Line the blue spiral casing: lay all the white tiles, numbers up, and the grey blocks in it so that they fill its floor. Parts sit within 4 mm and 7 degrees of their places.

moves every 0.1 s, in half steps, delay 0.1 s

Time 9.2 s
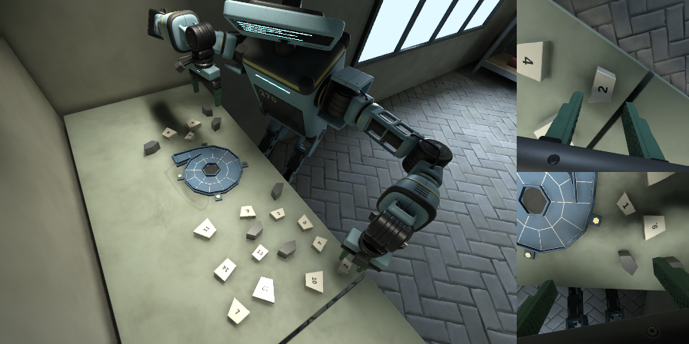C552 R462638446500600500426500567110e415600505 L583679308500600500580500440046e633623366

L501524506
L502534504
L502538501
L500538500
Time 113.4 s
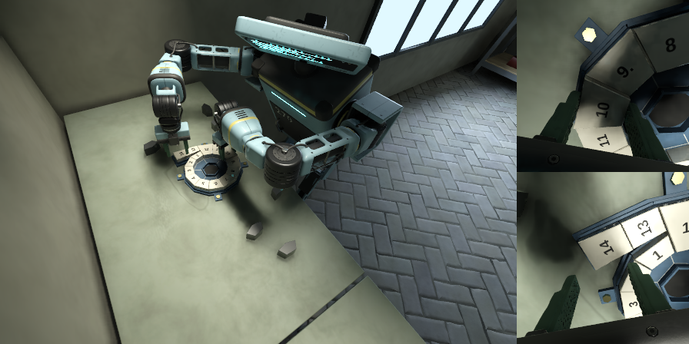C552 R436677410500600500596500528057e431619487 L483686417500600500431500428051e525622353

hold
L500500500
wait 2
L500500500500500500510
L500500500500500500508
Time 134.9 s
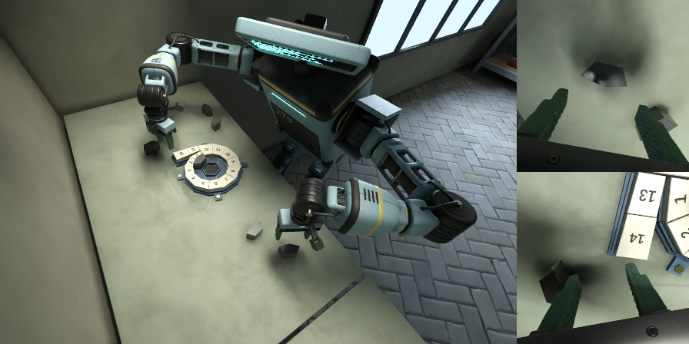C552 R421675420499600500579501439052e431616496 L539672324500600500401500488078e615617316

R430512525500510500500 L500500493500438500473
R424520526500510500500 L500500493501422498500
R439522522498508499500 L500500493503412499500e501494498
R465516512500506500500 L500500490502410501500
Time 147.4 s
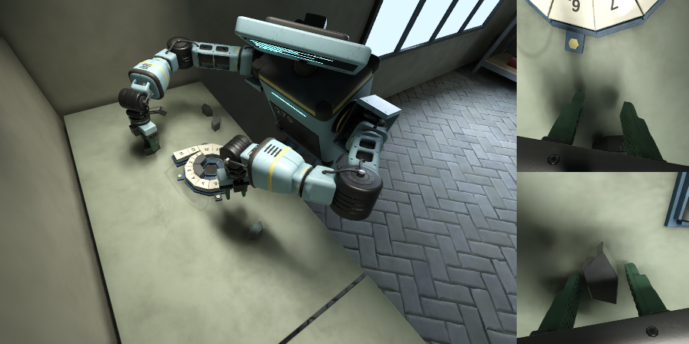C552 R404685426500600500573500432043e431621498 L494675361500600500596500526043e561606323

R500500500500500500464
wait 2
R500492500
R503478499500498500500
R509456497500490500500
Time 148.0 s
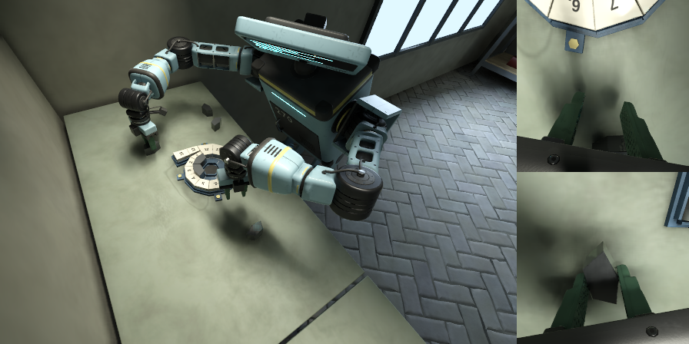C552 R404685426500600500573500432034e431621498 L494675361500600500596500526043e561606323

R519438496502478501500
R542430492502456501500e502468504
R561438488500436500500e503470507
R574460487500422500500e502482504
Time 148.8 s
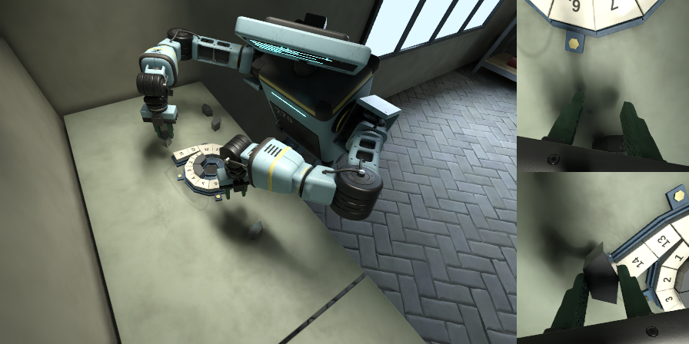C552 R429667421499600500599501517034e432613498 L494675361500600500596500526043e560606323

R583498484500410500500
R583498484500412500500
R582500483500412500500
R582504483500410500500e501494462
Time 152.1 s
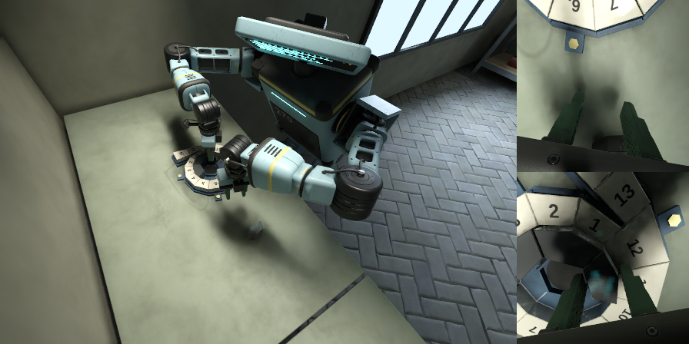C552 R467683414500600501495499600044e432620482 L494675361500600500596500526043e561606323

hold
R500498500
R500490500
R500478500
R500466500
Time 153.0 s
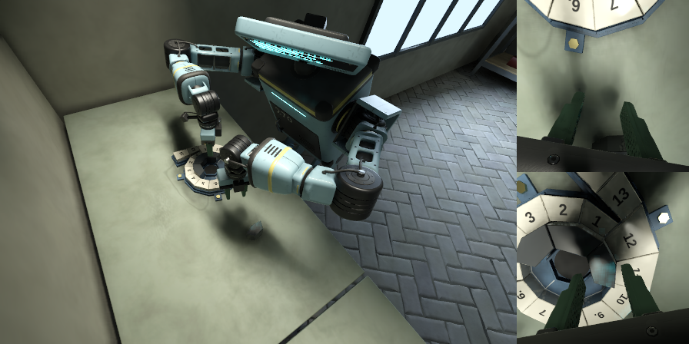C552 R467675414500600500495500600043e432617482 L494675361500600500596500526043e561606323

R500500500
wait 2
B497501495
B489504482
B479508464
B471512449
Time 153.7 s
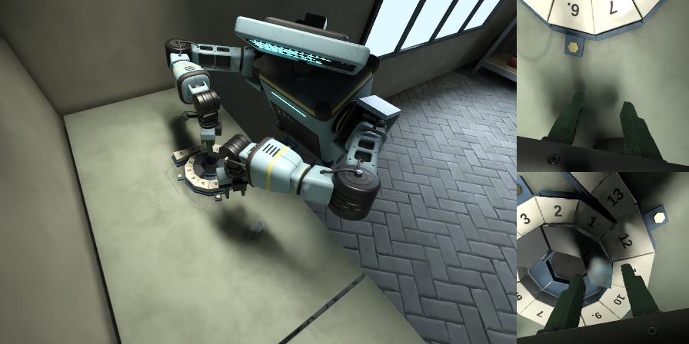C552 R467675417500600501498499600043e434617486 L493675363500600500597500524043e559606324

B466514442
B466514442
B470512449
B478509462
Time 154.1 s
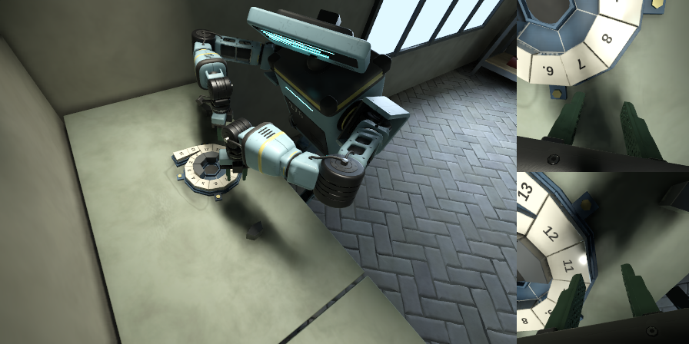C552 R479675441500600500516500599043e461617517 L494675383500600500600500506043e551606333

R497502498500500500500 B489505480
hold
hold
R497502501 L497502501
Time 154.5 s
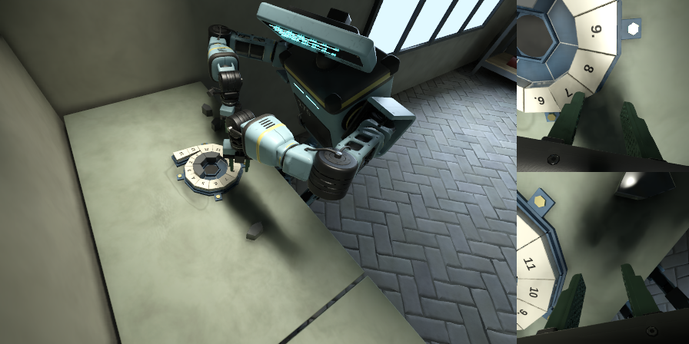C552 R483675447500600500522500598043e467617522 L495675389500600500600500500043e549606335

hold
hold
hold
hold
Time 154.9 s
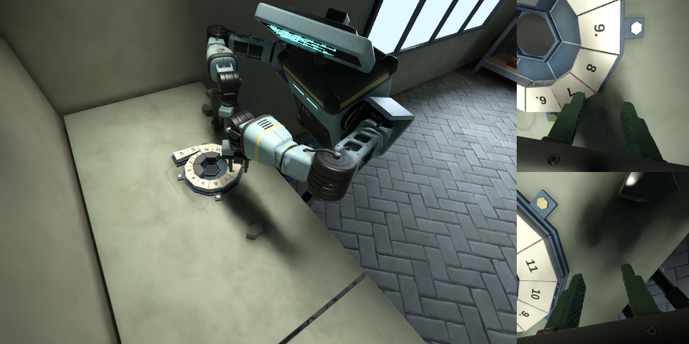C552 R483675447500600500521500598043e466617522 L495675388500600500600500500043e549606335

R498500503500506500500 L502500494500502500500
R495500507500514500509 L508500481500508500509
R490500515500534500500 L515500452500520500500
R482500526500556500500 L523500424500532500500
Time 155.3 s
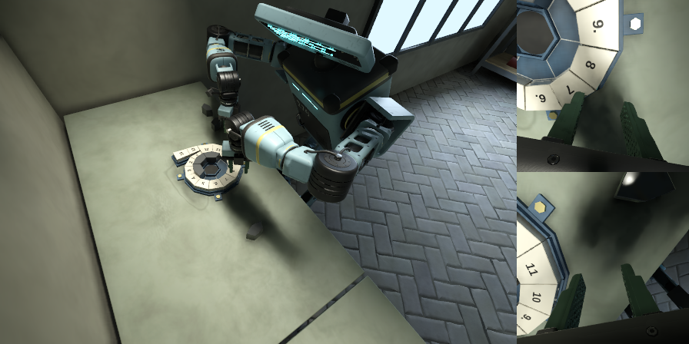C552 R482675448500600500530500596051e466617524 L496675385500600500600500495052e553607332

R474500535500578500500 L533500394499544502500e578510446
R469500542500592500500 L541500376499554502500e593510445
R470500545500598500500 L543504370500556500500e596512452
R468500546500600500500 L542510371498556499500
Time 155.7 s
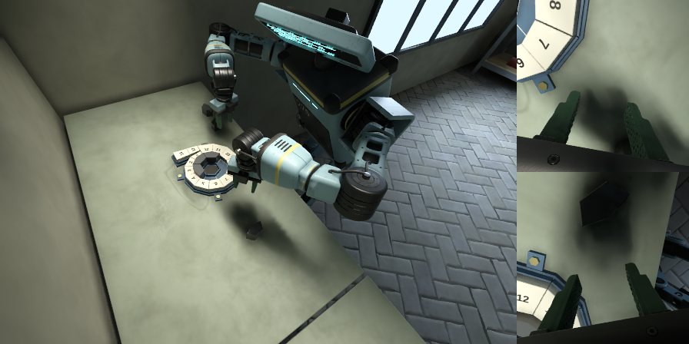C552 R476675456500600500579500561052e469617534 L504675361500600500592500461052e572610320

R467502545500600500500e516498545 L533518387497550501500
R468510544500598500500e516502545 L528526410499540502500
R472518537500586500500e514504536 L517522444500524500500
R479522531500568500500 L509514472498512499500
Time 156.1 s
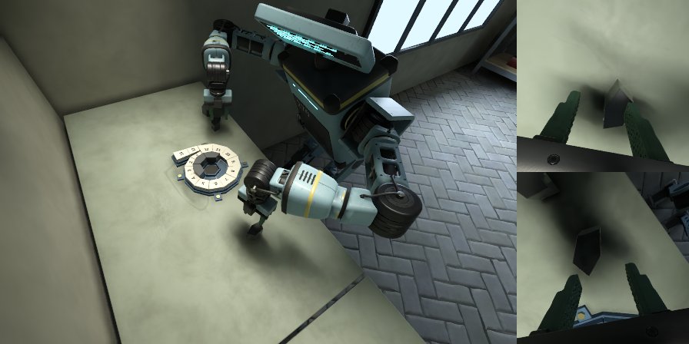C552 R469676466500600500600500491052e472618543 L512679339500600501574501433052e585614316

R485518519499542502500
R493514510500520500500
R498504503500508500500 L500498500
hold
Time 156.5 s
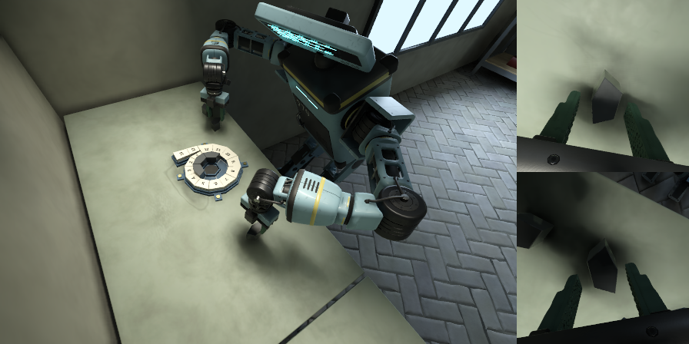C552 R466680469500600500593500464052e473619546 L512681337500600500572500431052e586614315

hold
hold
R501502498
R501506498
R501514498
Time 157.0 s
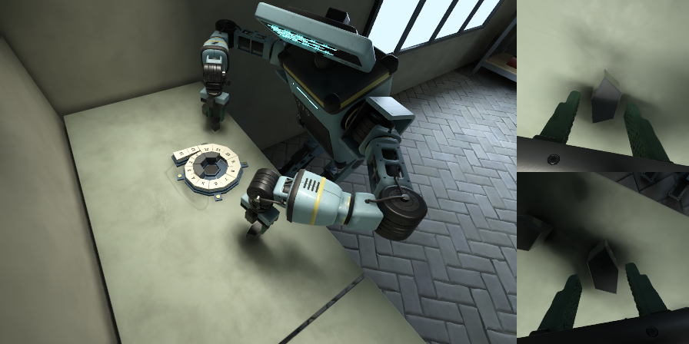C552 R466680469500600500593500463052e473619546 L512680337500600500572500431052e586614315

R501518498
R501520498
R501520498
R500514500
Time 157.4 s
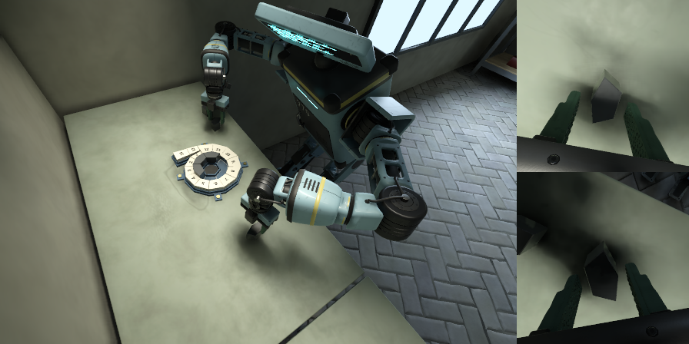C552 R467685469500600500593500463052e473621545 L512680337500600500572500431052e586614315

R500508500
hold
hold
R500500500500500500460
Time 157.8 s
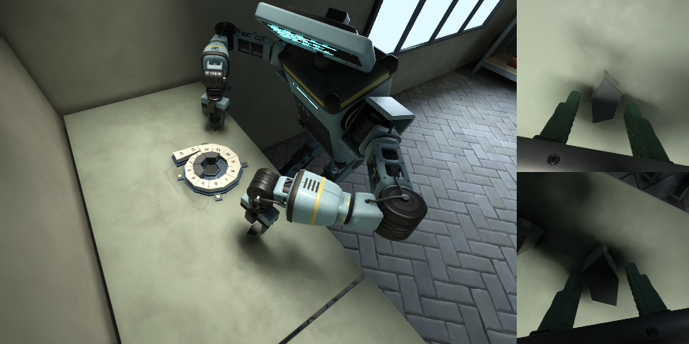C552 R467686469500600500593500463052e473622545 L512680337500600500572500431052e586614315

R500500500500500500460
R500500500500500500460
R500500500500500500466
hold
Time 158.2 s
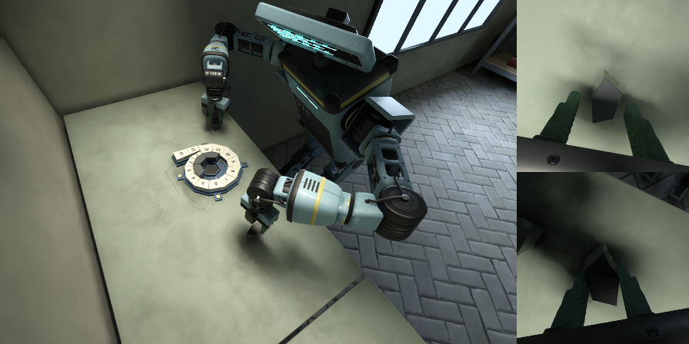C552 R467686469500600500593500463034e473622545 L512680337500600500572500431052e586614315

hold
R500490500
R500478500
R500456500
R501438498 L500500500
R503430488500494500500e498464489
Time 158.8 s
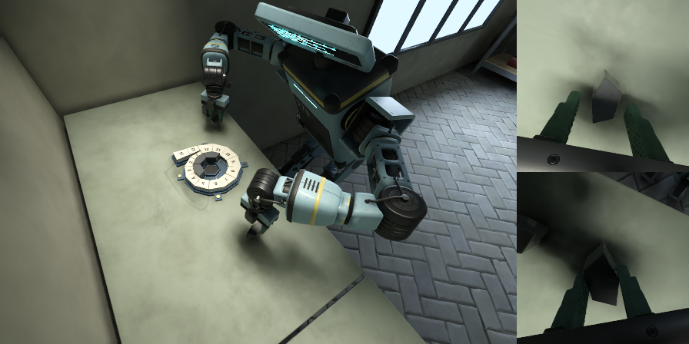C552 R467681469500600500593500463034e473620546 L512680337500600500572500431052e586614315

R505438472500486500500
R509460444500476500500
R515482418500464500500
R519492401500456500500
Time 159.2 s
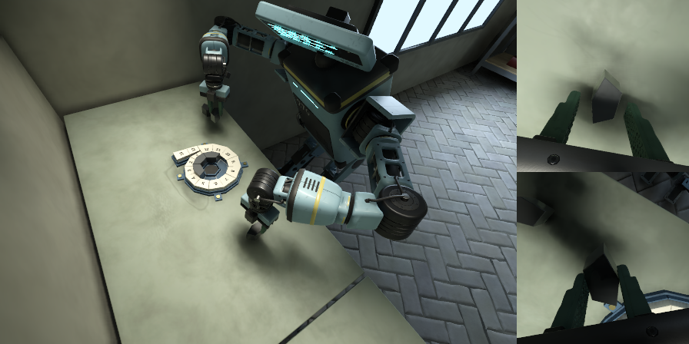C552 R468668460500600500597500477034e469614534 L512680337500600500572500431052e586614316

R521496391500450500500
R522500386500448500500e485492383
R522500386500450500500
R522500389499450502500
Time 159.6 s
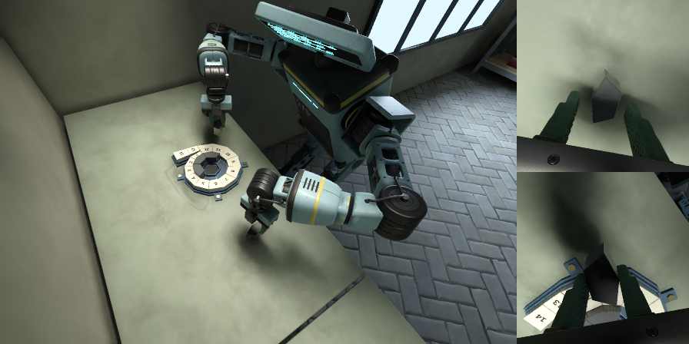C552 R472668439500600501600500510034e466613515 L512680337500600500572500431052e586614315

R521504391497450501500
R518512406498458499500
R513516424500466500500
R508514452499478502500
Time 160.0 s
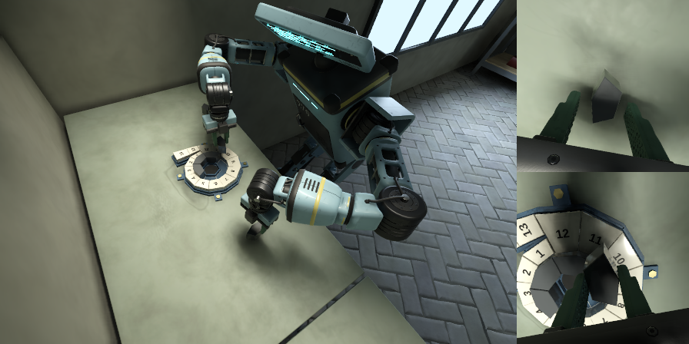C552 R477669414500600501588499547034e469615488 L512680337500600500572500431052e586614315

R505508479499490502500
R499502494
R498500499
hold
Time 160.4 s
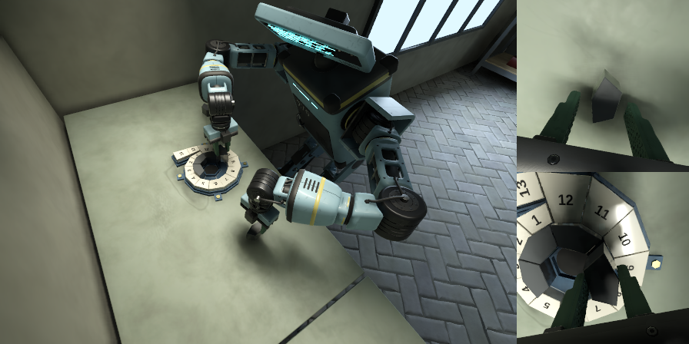C552 R478671409500600500584500554034e469616485 L512680337500600500572500431052e586614315

hold
R500500500 L499502497
R501502498500498500500 L498506496500502500500
R501504498 L499514494
R499506497 L499518494
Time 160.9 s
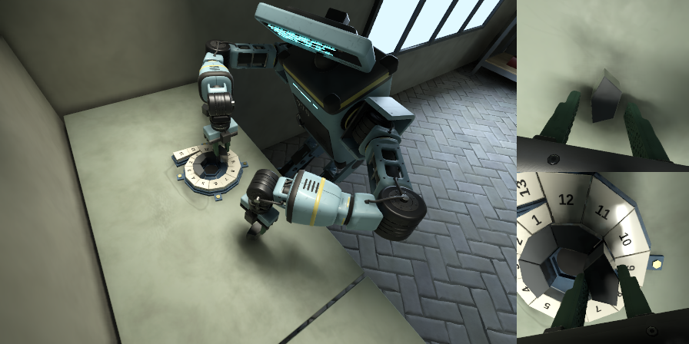C552 R478672409500600500584500554034e470616485 L512681336500600500572500430052e586615315

R498510499 L499520494
R500514500 L498520499
R499518502 L500514500
R499520502 L500508500
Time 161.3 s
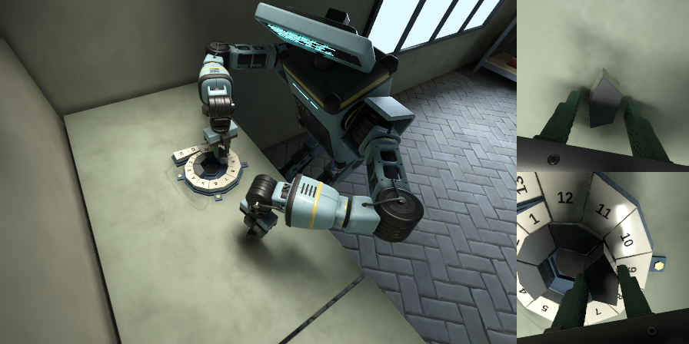C552 R478674408500600500584500555034e469618485 L512686335500600500572500430052e585617315

R500522500 L500504500
R500524500
R500524500
R502520501
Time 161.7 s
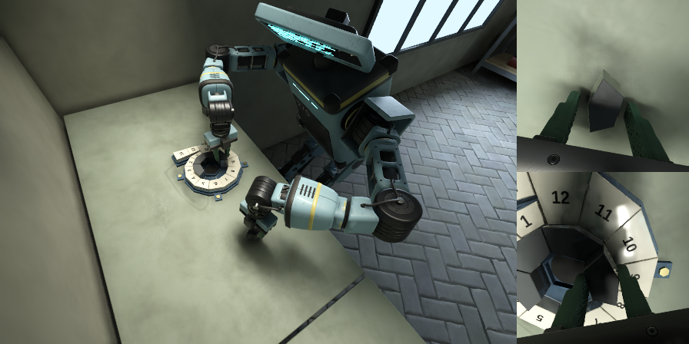C552 R478680408500600500584500555034e469621485 L512686335500600500572500430052e585617315

R501516503
R499512502
hold
hold
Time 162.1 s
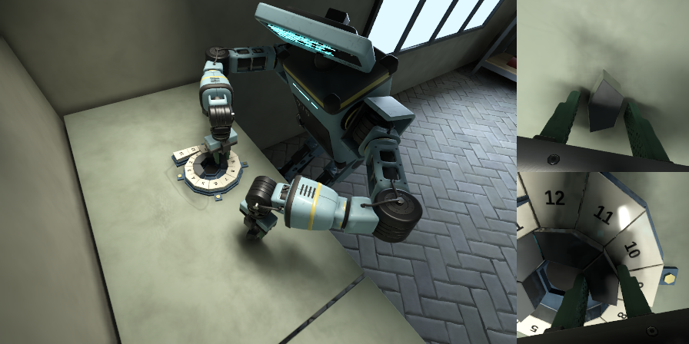C552 R478683409500600500584500555034e469622485 L512686335500600500572500430052e585617315

R500500500500500500510 L500500500500500500460
R500500500500500500509 L500500500500500500460
L500500500500500500460
L500500500500500500465
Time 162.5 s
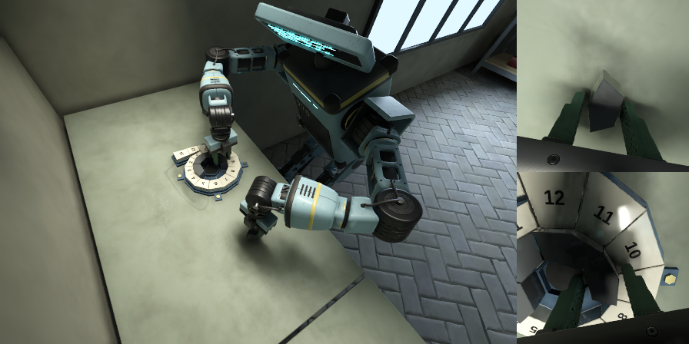C552 R478683409500600500584500555043e469622485 L512686335500600500572500430035e585617315

hold
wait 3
R500490500 L500492500
R500478500 L499478502500502500500
R499464509e498476511 L496456509500510500500
